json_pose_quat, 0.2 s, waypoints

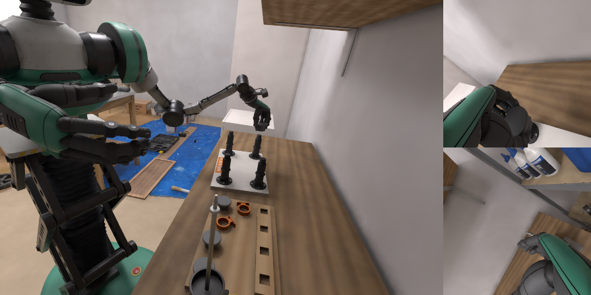R 459 -52 410, 17 99 -3, 91 -17 -39, 96, tips 15 -12 123, 21 106 124, 4 106 125, -13 107 122, -28 104 102. L 377 635 208, 10 4 -99, -29 -96 -7, 32, tips 15 -23 124, 22 -72 125, 4 -69 125, -12 -65 122, -28 -67 109. Base. Camera 748 -215 503, -51 75 -42, 80 59 9
{"right": {"position": [0.459, -0.052, 0.410], "rotation": [0.546, -0.628, -0.344, -0.434], "gripper": 0.096, "thumb": [0.015, -0.012, 0.123], "index": [0.021, 0.106, 0.124], "middle": [0.004, 0.106, 0.125], "ring": [-0.013, 0.107, 0.122], "little": [-0.028, 0.104, 0.102]}, "left": {"position": [0.377, 0.635, 0.208], "rotation": [0.028, -0.988, 0.146, -0.048], "gripper": 0.032, "thumb": [0.015, -0.023, 0.124], "index": [0.022, -0.072, 0.125], "middle": [0.004, -0.069, 0.125], "ring": [-0.012, -0.065, 0.122], "little": [-0.028, -0.067, 0.109]}, "base": [0.000, 0.000, 0.000]}

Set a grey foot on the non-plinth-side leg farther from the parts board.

{"left": {"position": [0.360, 0.676, 0.207], "rotation": [0.006, -0.999, 0.042, -0.022], "gripper": 0.017, "thumb": [0.017, -0.037, 0.121], "index": [0.020, -0.062, 0.123], "middle": [0.005, -0.063, 0.124], "little": [-0.028, -0.068, 0.109]}}
